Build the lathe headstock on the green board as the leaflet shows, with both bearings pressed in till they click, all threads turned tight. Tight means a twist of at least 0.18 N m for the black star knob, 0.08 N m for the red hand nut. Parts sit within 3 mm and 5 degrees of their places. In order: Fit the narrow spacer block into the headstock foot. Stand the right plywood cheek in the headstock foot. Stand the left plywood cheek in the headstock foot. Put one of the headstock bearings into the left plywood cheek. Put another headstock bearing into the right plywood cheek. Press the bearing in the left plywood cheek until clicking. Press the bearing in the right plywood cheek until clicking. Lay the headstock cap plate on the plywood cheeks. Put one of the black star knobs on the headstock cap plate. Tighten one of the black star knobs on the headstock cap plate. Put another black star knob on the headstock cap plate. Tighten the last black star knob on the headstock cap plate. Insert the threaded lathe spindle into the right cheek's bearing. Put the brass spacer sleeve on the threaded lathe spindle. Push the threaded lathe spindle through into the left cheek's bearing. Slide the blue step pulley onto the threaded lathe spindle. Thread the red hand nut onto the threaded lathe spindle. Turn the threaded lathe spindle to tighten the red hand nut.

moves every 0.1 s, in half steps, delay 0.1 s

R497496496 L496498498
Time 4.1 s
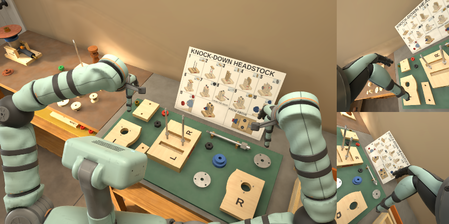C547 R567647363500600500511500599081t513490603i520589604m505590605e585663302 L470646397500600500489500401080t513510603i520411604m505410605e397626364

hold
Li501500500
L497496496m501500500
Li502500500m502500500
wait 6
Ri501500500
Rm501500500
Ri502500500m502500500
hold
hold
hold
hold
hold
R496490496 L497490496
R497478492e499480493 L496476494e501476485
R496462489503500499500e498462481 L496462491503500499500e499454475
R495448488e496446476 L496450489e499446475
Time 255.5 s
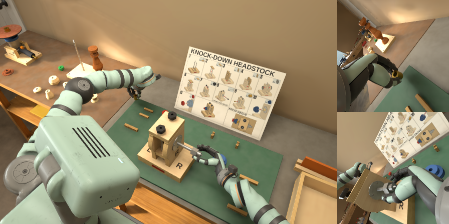C547 R524695376408493539535534587042t513512605i520567605m505567605e584675272 L458713469500600500577500436014t513475604i520447605m505448605e426644403

hold
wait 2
Rt500505500i500495500m500495500
hold
Rt500505500i500495500m500495500
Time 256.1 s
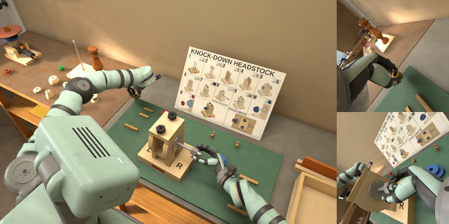C547 R523695376408493539535534587041t513512605i520566605m505566605e584675272 L458713469500600500577500436014t513475604i520447605m505448605e425644403

Rt500505500i500495500m500495500
Rt500504500i500495500m500495500
Rt500504500i500495500m500495500
Rt500505500i500494500m500495500
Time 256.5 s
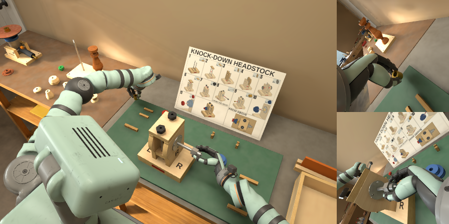C547 R523695376408493539535534587030t513518605i520560605m505560605e584675272 L458713469500600500577500436014t513475604i520447605m505448605e425644403

Rt500505500i500494500m500495500
Rt500501500i500499500m500499500
Rt500507498i499497499m500497499
Rt501513496i499495498m500495497
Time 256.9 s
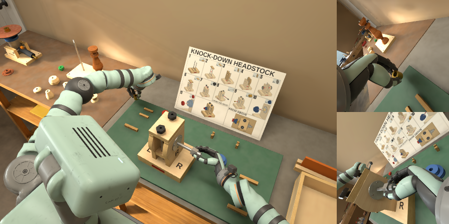C547 R523695376408493539535534587023t513520605i520555606m505556606e584675272 L458713469500600500577500436014t513475604i520447605m505448605e425644403

Rt501517495i499492498m500492497
Ri499492498
Ri499491498m500491497
hold
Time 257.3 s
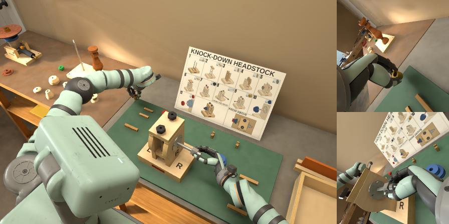C547 R523695376408493539535534587020t513523604i520555605m505556605e584675272 L458713469500600500577500436014t513475604i520447605m505448605e425644403

hold
R490496502
R483496507
R473496513
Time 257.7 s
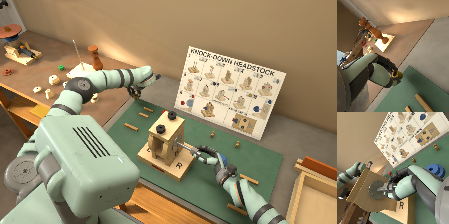C547 R523695376408494539535534587020t513522604i520554606m505556605e583676273 L458713469500600500577500436014t513475604i520447605m505448605e425644403

R467496517
R464496518
R463496520
R467498517
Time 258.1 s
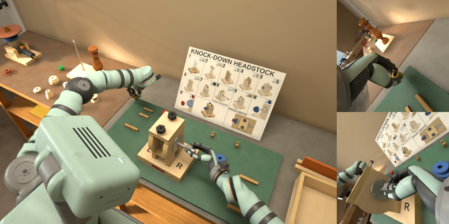C547 R517695380408494539535534587020t513522604i521554606m505556605e581683277 L458713469500600500577500436014t513475604i520447605m505448605e425644403

R470498514
R477498511
R483498507
R487498503
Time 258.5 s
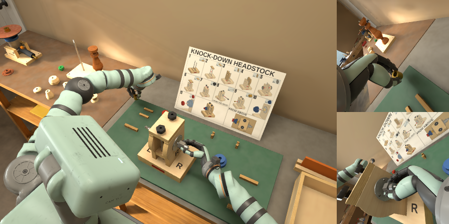C547 R512695383408493539535534587020t514522604i521554606m505556605e578689281 L458713469500600500577500436014t513475604i520447605m505448605e425644403

R490498502
hold
R494498499
hold
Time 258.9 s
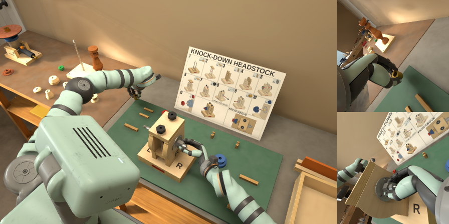C547 R510695384408493539535534587020t514522604i521554606m505556605e577690282 L458713469500600500577500436014t513475604i520447605m505448605e425644403

hold
L497492483494500490500
L499486466485500477500e451490509
L499480448479502462500m500507497e421482510
L499478435471502454500t501486496i499507498m500508497
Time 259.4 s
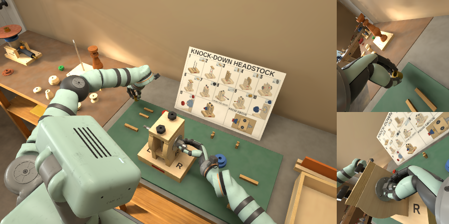C547 R510695384408493539535534587020t514522604i521554606m505556605e577691282 L458712466505600497577494436014t513475604i520447605m505448605e420642404

L502474429469502451500
L502474429468502448500
L502476429468502448500
L503478428467502450500
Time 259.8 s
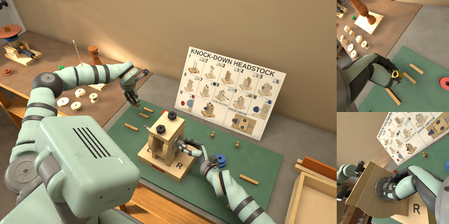C547 R510695384408493539535534587020t514522604i521554606m505556605e577691282 L461707450542587475565452441014t513475604i520447605m505449605e399639404

L505478428467502450500
R494496499500498500500 L505476428467502450500
L505478428468502448500
L506480427466502447500
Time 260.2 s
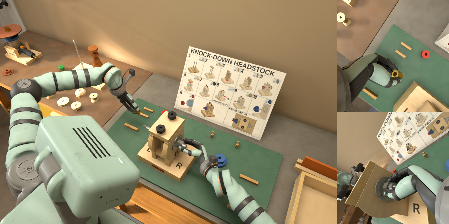C547 R510695384408493539535534587020t514522604i521554606m505556605e577690282 L463703436567562459543423454014t513475604i520447605m505449605e381643400

L506480427466502447500
L506480429469502451500
L505484442475502461500
R494498499 L502488456481502470500
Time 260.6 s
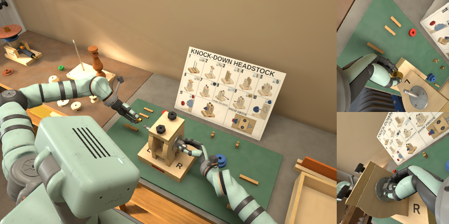C547 R510695384408494539535534587020t514522604i521554606m505556605e577690282 L466697418583517447505403477014t513475604i520447605m505449605e369650395

L501492476489502481500
hold
hold
hold
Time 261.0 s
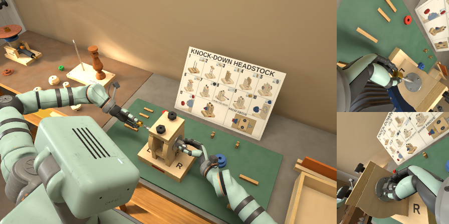C547 R510695384408494539535534588020t514522604i521554606m505556605e577690282 L467695412584500446490402485014t513475604i520447605m505449605e366653393

hold
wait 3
L503496495501500503500
L510496489503500504500
L511496488
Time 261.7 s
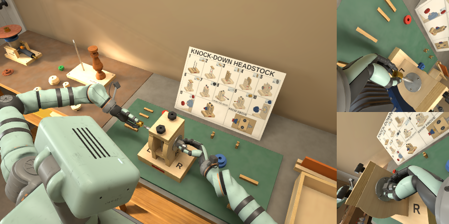C547 R510695384408493539535534588020t514522604i521554606m505556605e577690282 L468695412584501445491402485014t513475604i520447605m505449605e366653393

L510498489
L508498493
L505496494
hold
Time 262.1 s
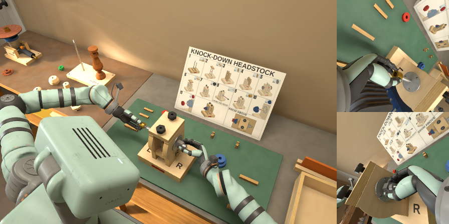C547 R510695384408493539535534588020t514522604i521554606m505556605e577690282 L471695410584502445492402484014t513475604i520447605m505449605e368653394

hold
hold
L500498496
L503498495
L508498493
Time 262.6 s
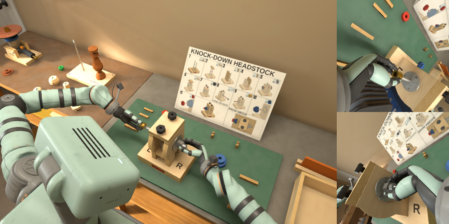C547 R510695384408493539535534588020t514522604i521554606m505556605e577690282 L471695409584502445492402484014t513475604i520447605m505449605e368653394

L512496490
L513496488
Rt499516495i498492497 L513498487
L519498485
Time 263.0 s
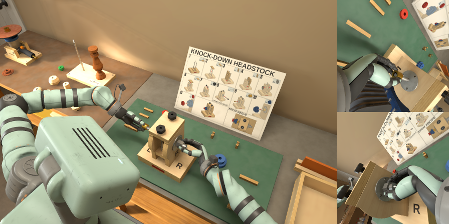C547 R510695384408493539535534588020t514522604i521554606m505556605e577690282 L474695408584502445492402484014t513475604i520447605m505449605e369653395

L524496483
L524496483
L522498482e521498511
L520498483
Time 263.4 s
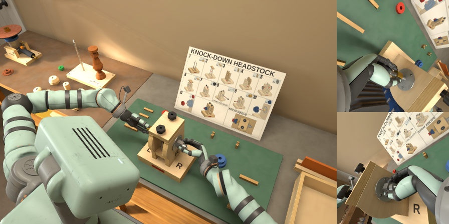C547 R510695384408493539535534588020t513522604i520554605m505556605e577690282 L478695405584502445492402484014t513475604i520447605m505449605e372654397

L515496488500500500500
L509496491
L504496496
hold
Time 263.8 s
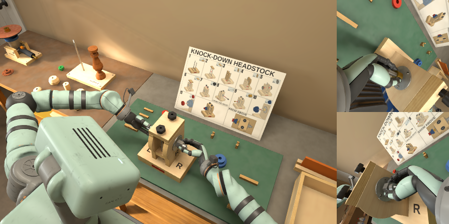C547 R510695384408493539535534588020t513522604i520554605m505556605e577690282 L483695402584502445492402484014t513475604i520447605m505449605e375654398

hold
Lt501489497i499505499m500506497
Lt500496499i500502500m500502499
Lt500501500i500499500m500499500
Lt500501500i500499500m500499500
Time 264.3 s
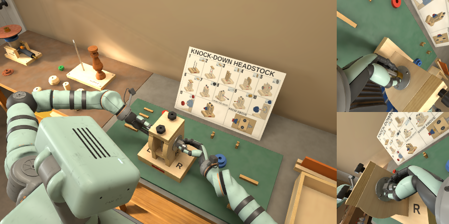C547 R510695384408494539535534588020t513522604i520554605m505556605e577690282 L483695401584502445492402484015t513475604i520446605m505448605e375654398

Lt500502500i500498500m500498500
Lt500502500i500498500m500498500
Lt500506500i500494500m500493500
Lt500510500i500489500m500486499
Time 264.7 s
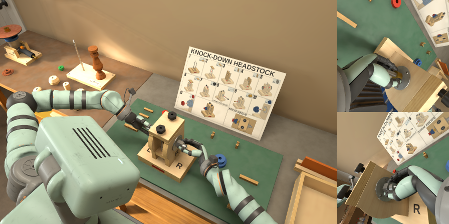C547 R510695384408493539535534588020t513522604i520554605m505556605e577690282 L483695402584502445492402484020t513477604i520444605m505445606e375654398

Li500491500m500488499
L497498496m500494500
hold
hold
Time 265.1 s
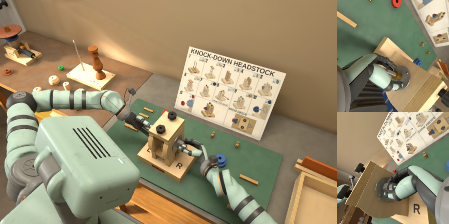C547 R510695384408493539535534588020t513522604i520554605m505556605e577690282 L483695401584502445492402484040t512486604i520434605m505433605e375654398

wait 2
Rt500512497i499494498m500494498
Rt500504499i500498499m500498499
Rt500499500i500501500m500501500
Rt500499500i500501500m500501500
Rt500498500i500502500m500502500
Rt500498500i500502500m500502500
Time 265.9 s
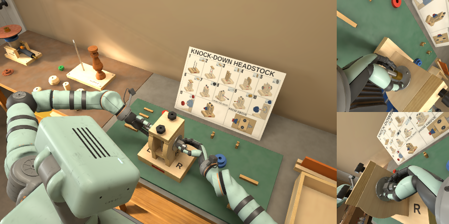C547 R510695384408493539535534588023t513521604i521555605m505557605e577690283 L483695401584502445492402484040t512487604i520434605m505434606e375654398

Rt500494500i499507500m500506500
Rt500493500i499511500m500508500
hold
Ri500507500
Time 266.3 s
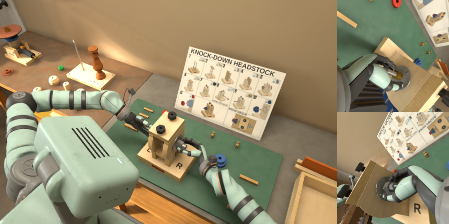C547 R510695384408493539534534588036t513515604i520563605m505564605e577690283 L483695401584502445492402484040t512487604i520434605m505434606e375654398

Ri500505500
hold
Rt499500500
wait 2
R509496491 L492496503t500506500i500495500m500495500
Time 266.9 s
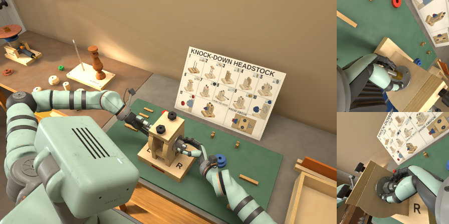C547 R510695384408493539534534588041t513513604i520567605m505566605e577690283 L483695401584502445492402484040t512487604i520434605m505434606e375654398

R522496482i500501500 L481496511t500508500i500492500m500493500
R534498472i500498500 L461498523i500493500
R542498461 L445496533
R541502445i500498500 L440490539502502501500
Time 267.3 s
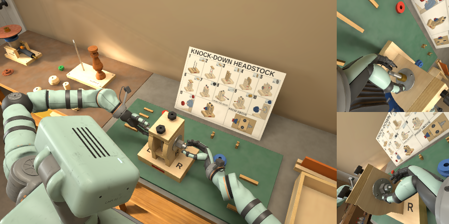C547 R516695380408494539535534588042t512513604i520568605m505566605e580685278 L477695406584502445492402484054t512494604i520427605m505427606e372653397

R536506429 L448480541507504504500
R531508417 L480448535518510509500
R526508412 L516418526529516514500
R526502417e499450430 L545406518535518520500
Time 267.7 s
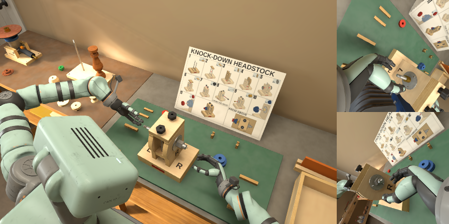C547 R523697367408494539535534587041t512513604i520566605m505566605e584674264 L469690413581509442495403478055t512495604i520426605m505427606e369649394

R528494427e497446440 L562406511538520522500
R530488450 L572418500543522522500
R529484474 L576432491545524522500
R516488490 L583448481545524522500
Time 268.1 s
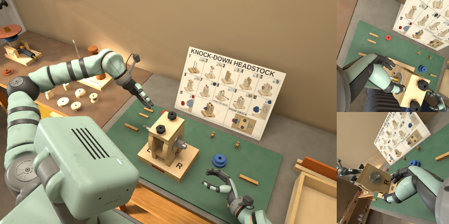C547 R530696352408494539535534587041t512513604i520566605m505566605e583663251 L480671416568538437504413451055t512495604i520426605m505427606e383638400

R504494497 L590466473545522522500e607440500
R499496497 L592488464543522522500e615448493
R497496496 L593504457543522522500
L592524455541522521500
